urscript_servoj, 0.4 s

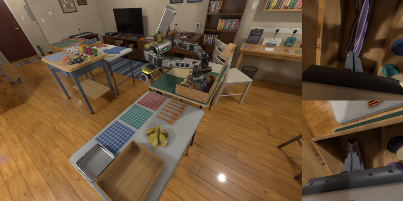R joints 98 35 -105 71 -92 66 -55, 621 -226 83, 34 2 -94, -94 -5 -34, 2. L joints 89 -2 -90 50 78 -70 -34, 613 -51 81, 35 -15 -92, -94 -5 -35, 2. Torso joints 292. Base. Camera 899 -1179 728, -52 57 -63, 78 63 -7
servoj([1.7026, 0.6074, -1.8259, 1.2388, -1.6104, 1.1444, -0.9638]) # right
rq_move(250) # right
servoj([1.5484, -0.0262, -1.5714, 0.8790, 1.3561, -1.2173, -0.6003]) # left
rq_move(250) # left
set_torso([0.292])
set_base([0.000, 0.000, 0.0000])

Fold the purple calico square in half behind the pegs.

servoj([1.6846, 0.5943, -1.8273, 1.2174, -1.5646, 1.2028, -0.9891]) # right
rq_move(242) # right
servoj([1.5243, -0.0432, -1.5544, 0.8453, 1.4006, -1.2666, -0.6271]) # left
rq_move(245) # left
